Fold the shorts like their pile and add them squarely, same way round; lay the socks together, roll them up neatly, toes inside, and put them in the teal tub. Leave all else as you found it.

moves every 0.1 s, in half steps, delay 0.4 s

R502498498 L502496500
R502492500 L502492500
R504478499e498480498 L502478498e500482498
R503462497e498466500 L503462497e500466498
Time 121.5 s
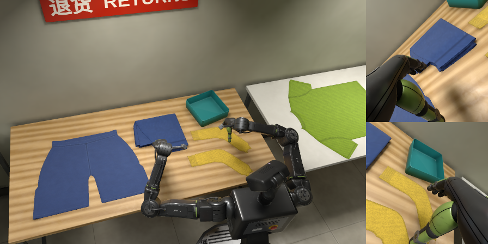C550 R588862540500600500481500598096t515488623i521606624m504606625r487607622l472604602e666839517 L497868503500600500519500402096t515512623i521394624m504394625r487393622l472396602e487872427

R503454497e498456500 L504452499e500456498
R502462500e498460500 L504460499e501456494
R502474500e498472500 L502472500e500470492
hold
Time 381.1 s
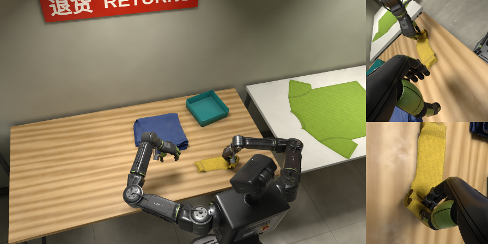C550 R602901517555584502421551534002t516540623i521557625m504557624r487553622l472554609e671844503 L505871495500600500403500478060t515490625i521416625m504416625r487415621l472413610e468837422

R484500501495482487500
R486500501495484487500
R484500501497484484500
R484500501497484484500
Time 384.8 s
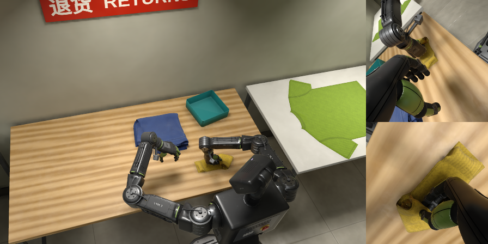C550 R583907520583550524452586486002t516540623i521557625m504557624r487553622l472554609e627845507 L505871495500600500403500478060t515490625i521416625m504416625r487415621l472413610e468837422

hold
hold
R502498500496500511500
R500498500494500522500t500507498
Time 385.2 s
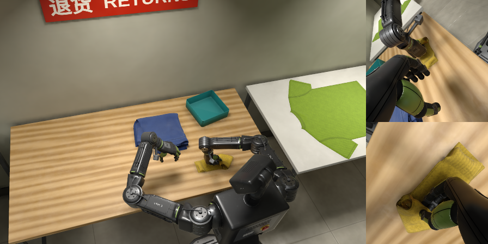C550 R583907520583550524452586486002t516540623i521557625m504557624r487553622l472554609e627845507 L505871495500600500403500478060t515490625i521416625m504416625r487415621l472413610e468837422

R502496498493500526500t500504499i499496499m500499500r500501500l500501500
R500496498493500526500t499498501i499499500m500501501r500505500l500505500
R500496498493500524500t499495501i500502500m500502501r500507500l500507500
R500498498493500524500t499493501i500504500m500504500r500507500l500507500
R500498498491500526500t500493501i500504500
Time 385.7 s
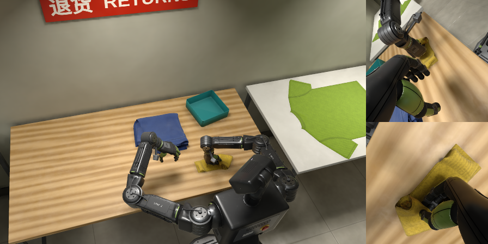C550 R582907520579557523445582484002t516540623i521557625m504557624r487553622l472554609e630845508 L505871495500600500403500478060t515490625i521416625m504416625r487415621l472413610e468837422

R500496498491502526500t500495500i500504500m500503500r500504500l500504500
R502496500493500526500i500502500
R502496498493500526500t500497500i500503500m500503500r500503500l501504500
R500496498493500526500t500498500
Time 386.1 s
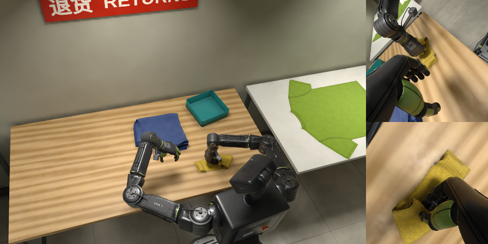C550 R581907520566572519431569480008t515536624i521559625m504559625r487559622l472561609e639846508 L505871495500600500403500478060t515490625i521416625m504416625r487415621l472413610e468837422

R500496498493500524500t500497500i500503500m500504500r500504500l500504500
R500498498493500522500
R500498498494500522500t500496500i500504500m500504500r500504500l500504500e531504493
R500498498494502522500
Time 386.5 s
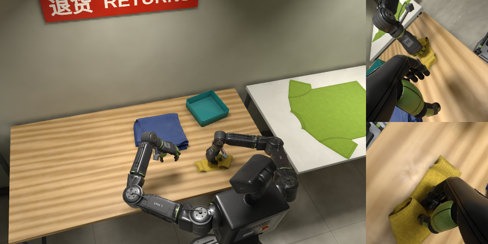C550 R580907520551585514418553477017t515531624i521563625m504562625r487563622l472565609e649848508 L505871495500600500403500478060t515490625i521416625m504416625r487415621l472413610e468837422

R500498498494502520500t500496500i500504500m500504500r500504500l500504500
R500498498494502520500
R500498500494502522500t500496500i500503500m500503500r500503500l500503500
R500496500494502522500r500502500
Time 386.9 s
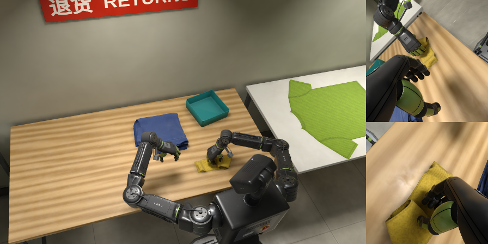C550 R579907519535593510410536475024t515527624i521566625m504567625r487567622l472569609e656850506 L505871495500600500403500478060t515490625i521416625m504416625r487415621l472413610e468837422

R502496500494502522500t500497500i500503500m500503500r500503500l500502500
R502496498493502524500
R502494500493502524500
R502496500497502515500
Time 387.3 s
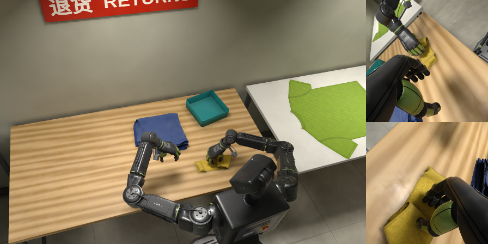C550 R578907519520598505405521475032t515523624i521570625m504571625r487571622l472573609e663852504 L505871495500600500403500478060t515490625i521416625m504416625r487415621l472413610e468837422

hold
R502498498500500502500
hold
hold
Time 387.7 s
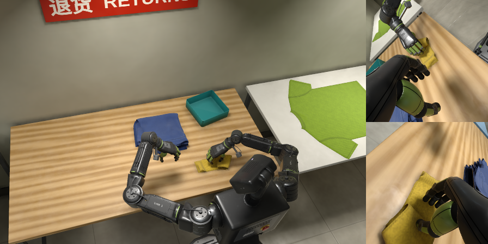C550 R578907519505600501403505476038t515521624i521573625m504573625r487574622l472575609e669855500 L505871495500600500403500478060t515490625i521416625m504416625r487415621l472413610e468837422

R511490502498508502500
R520484506499514504500i500499500m500499500r500499500
R524484507499518506500
R526488505499518506500t501502500r500495500l500496500
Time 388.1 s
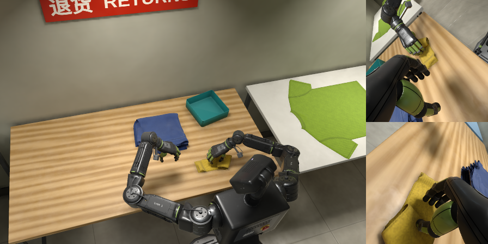C550 R578907519500600500403500476038t515521624i521573625m504574625r487574622l472575609e670856500 L505871495500600500403500478060t515490625i521416625m504416625r487415621l472413610e468837422

R525492503499518506500t500501500r500499500l500500501
R525496503499518506500t500501500r500497500l500497500
R527498502499518506500r500502500l500501500
R529496502499516506500t500501500r500498500l500497500
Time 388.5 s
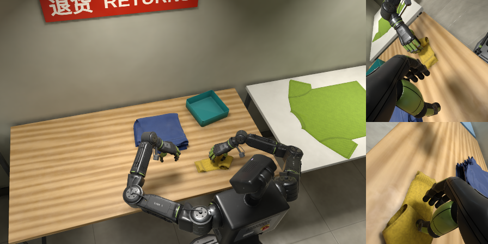C550 R581904520497600500401497485037t515520624i521573625m504573625r487574622l472575609e675855498 L505871495500600500403500478060t515490625i521416625m504416625r487415621l472413610e468837422

R529496502499516506500t501500500i500499500m500499500r500502500l500502500
R529496500501518506500t501500500
R527498500501518506500t500499500
R527498500501518506500t499500500
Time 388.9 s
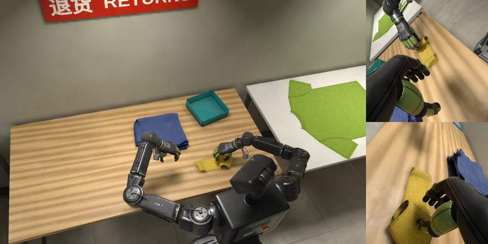C550 R586904521492600500400492499036t515522624i521572625m504573625r487571622l472573609e683853494 L505871495500600500403500478060t515490625i521416625m504416625r487415621l472413610e468837422

R527502500501518506500
R529504502502520508500
R525508503501518506500
R521512502501514504500
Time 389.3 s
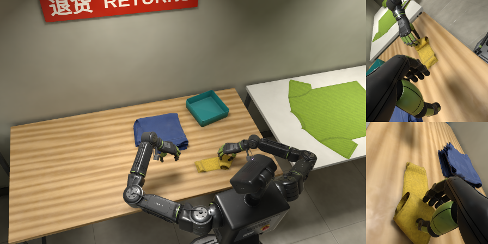C550 R591903522488599501401488510035t515522624i521572625m504572625r487572622l472574609e690852489 L505871495500600500403500478060t515490625i521416625m504416625r487415621l472413610e468837422

R512516499501508504500
R508518498502504502500
R503522497
R502524498500502502500
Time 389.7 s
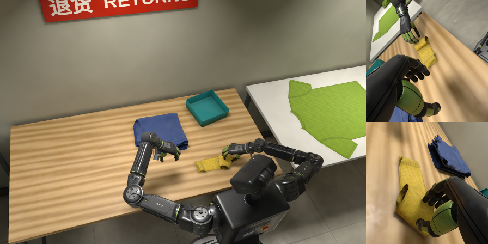C550 R598904523483598504405483526035t515522624i521572625m504572625r487573622l472575609e697850484 L506871495500600500403500478060t515490625i521416625m504416625r487415621l472413610e468837422

R500516498
hold
hold
hold
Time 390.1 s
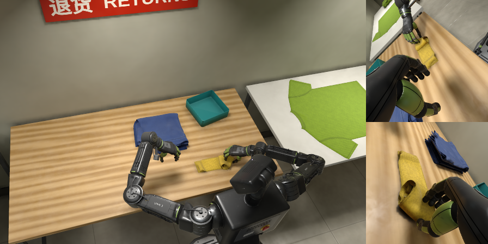C550 R600909523482598506406481530035t515522624i521572625m504572625r487573622l472575609e698850482 L505871495500600500403500478060t515490625i521416625m504416625r487415621l472413610e468837422

R502500498500500498500m501500500
Ri500501500
hold
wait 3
Rm499500500
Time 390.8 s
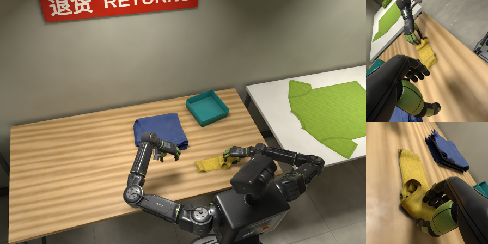C550 R600911523481598506407480530035t515522624i521572625m504572625r487573622l472575609e698851482 L505871495500600500403500478060t515490625i521416625m504416625r487415621l472413610e468837422

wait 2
Ri500500501
R500500498500500500500t501501500r500494500l500494500
R500502498501500504500t501506499i500498500m500499500
R498502498503500505500t501511498i500495498m500497499
R498502500503500503500t501512498i500494499m500496500r500498500l500498500
R498502498501500504500i500495499m500497499r500498500
R498500498t500505499m500497500r500498500l500498500
R498500498t500504499i500496499m500497499r500497500l500497500
R498500498m500497500
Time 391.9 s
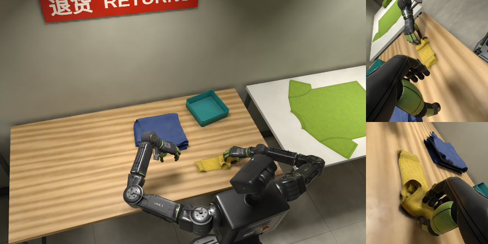C550 R599911523478597508408477530025t515529623i521569625m504570625r487567622l472569609e698851481 L506871495500600500403500478060t515490625i521416625m504416625r487415621l472413610e468837422

R498500500i500496500r500498500l500498500
R498498500500500498500t500502500l500498500
R496498499498498492500t500502500i500497500m500498500r500498500e490496512
R494496499496498482500t500503500i500497500r500498500l500498500
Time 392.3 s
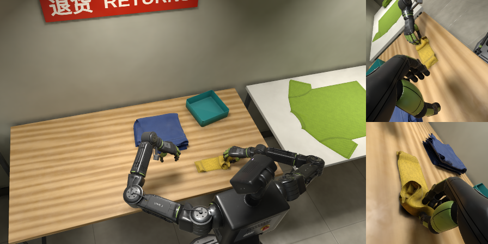C550 R598911523476597508408475530015t516536622i521566624m504566624r487564622l472566609e698852481 L505871495500600500403500478060t515490625i521416625m504416625r487415621l472413610e468837422

R492496502493498475500i500496499m500498500r500497500l500498500
R490496502492498471500t500503499m500498500
R492496502492498471500t500503499i500497499m500498500r500498500l501498500
R492494502492498473500
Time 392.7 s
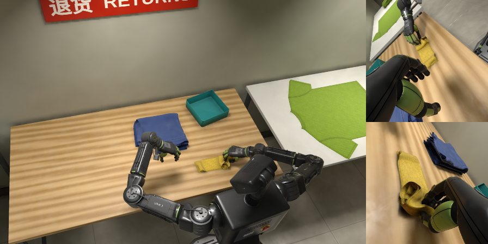C550 R597911523480598507407479530011t516537622i521563624m504564624r487562622l472564609e697851483 L506870495500600500403500478060t515490625i521416625m504416625r487415621l472413610e468837422

R492496502493498475500
R492496500493498475500t500503499i500498500m500499500r500499500l500499500
R492496500493500475500
R492496502494500475500t500504499i500498500
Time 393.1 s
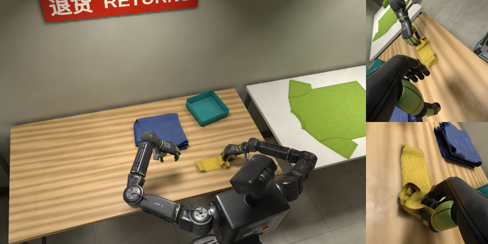C550 R596910524500600500404500529008t516539622i521561624m504562624r487559622l472562609e690852489 L505871495500600500403500478060t515490625i521416625m504416625r487415621l472413610e468837422

R494498501495498477500m500499500r500499500l500499500
Ri500498500
R500498498499500496500
Rt501505499m500499500r500499500l500499500
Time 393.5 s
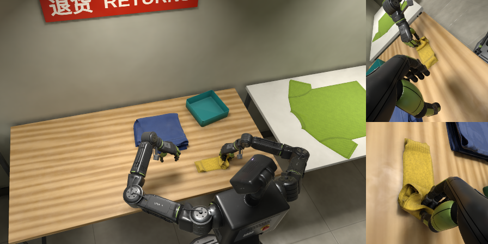C550 R595909524519598494406520528007t515538622i521560624m504561624r487559622l473561609e681852495 L505871495500600500403500478060t515490625i521416625m504416625r487415621l472413610e468837422

Ri500498500
hold
Rt500506498i500497499m500498500r500499500l500499500
hold
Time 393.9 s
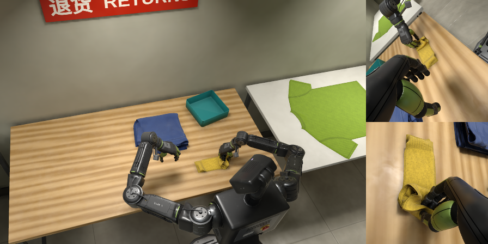C550 R595908524527596492408528527006t515539622i521559624m504560624r487558622l473560609e676852498 L505871495500600500403500478060t515490625i521416625m504416625r487415621l472413610e468837422

Rr500499500l500499500
hold
hold
hold
hold
hold
Ri499497499
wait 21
R500494498500496498500
R497488497501492494500
R493484495500490492500
R491484496500488492500
R491484496500488492500
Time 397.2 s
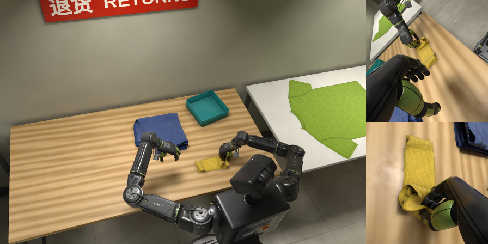C550 R595908524527596493408528526005t515539623i520559624m504559624r487556622l473558609e676852498 L505871495500600500403500478060t515490625i521416625m504416625r487415621l472413610e468837422

R493486495502488489500
R491486496504486489500
R489488494503484487500
R489488494503484487500
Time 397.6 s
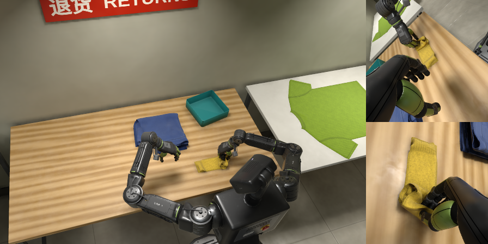C550 R593906524534594495408534518005t515539623i520559624m504559624r487556622l473558609e672851501 L505871495500600500403500478060t515490625i521416625m504416625r487415621l472413610e468837422

R487490495503482487500
R487490495503482485500
R486490493504482483500
R486492493505482485500
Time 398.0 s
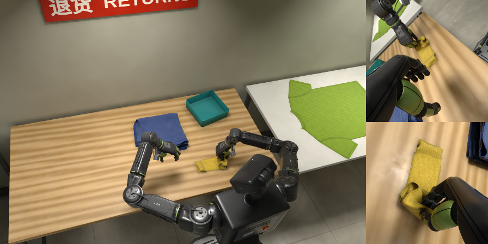C550 R591903523542591501410542509005t515539622i520559624m504559624r487556622l473558609e667850503 L505871495500600500403500478060t515490625i521416625m504416625r487415621l472413610e468837422

R486494493503482485500
R484496493503482485500
R484498493503484485500
R486498493503486485500
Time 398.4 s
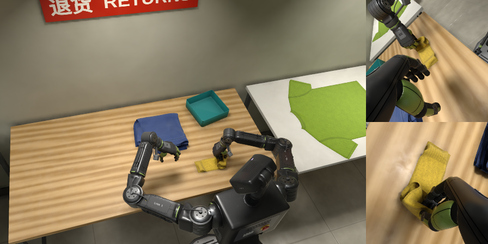C550 R588901523552585510415552498004t516539622i520559624m504558624r487556622l473558609e659848506 L505871495500600500403500478060t515490625i521416625m504416625r487415621l472413610e468837422

R486500493503486485500
R486500493503486485500
R486500493503486485500
R486502493503486485500
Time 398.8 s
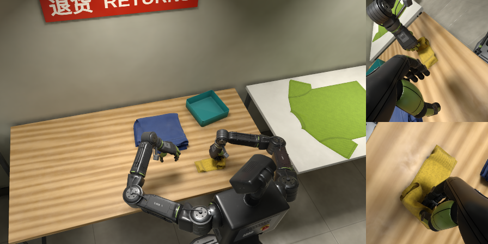C550 R585901522559578519422562489004t516539622i520559624m504558624r487556622l473558609e650847508 L505871495500600500403500478060t515490625i521416625m504416625r487415621l472413610e468837422

R486504493502488483500
R486504493505488485500
R487504495505488487500
R493500495502494491500
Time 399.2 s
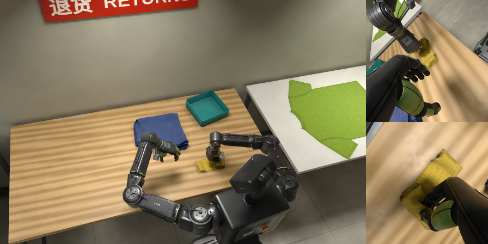C550 R582901521566570527431571483004t516539622i520559624m504558624r487556622l473558609e642846508 L505871495500600500403500478060t515490625i521416625m504416625r487415621l472413610e468837422

hold
hold
hold
hold
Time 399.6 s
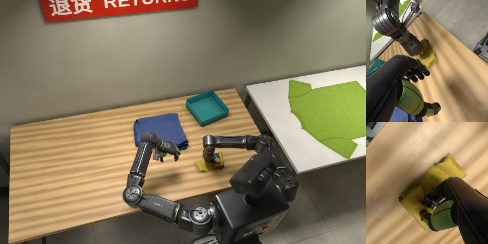C550 R579902520570562535442578479004t516539622i520559624m504558624r487556622l473558609e633845508 L505871495500600500403500478060t515490625i521416625m504416625r487415621l472413610e468837422

R495500497501496494500
R491502496502494489500
R489504494502496489500
R489504494502496489500
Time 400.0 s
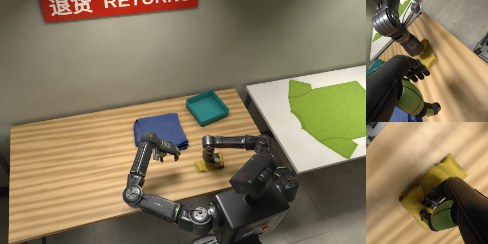C550 R579902520571561535442579479004t516539622i520559624m504558624r487556622l473558609e632845508 L505871495500600500403500478060t515490625i521416625m504416625r487415621l472413610e468837422

R489504494502496491500
R491504496503498493500
R491504496501498494500
R490504494
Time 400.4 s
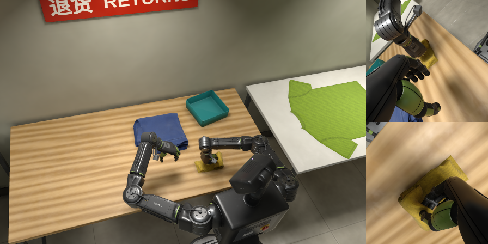C550 R576902520574556538448583478004t516539622i520559624m504558624r487556622l473558609e627845507 L505871495500600500403500478060t515490625i521416625m504416625r487415621l472413610e468837422

R490506494501500496500
R490506494501502496500
R491506496499502496500
R491506496
